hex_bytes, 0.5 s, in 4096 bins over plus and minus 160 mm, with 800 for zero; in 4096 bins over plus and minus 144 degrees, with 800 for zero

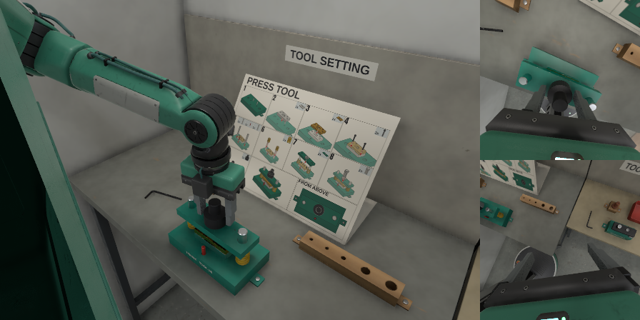R 284 255 121, 7 91 42, 99 0 -15, 110. L -49 438 456, 1 100 2, 88 0 -47, 57. Base. Camera 555, 0 56 83, 100 0 0

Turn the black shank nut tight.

8008008008008008000007F17F18018008014C57C5800800800
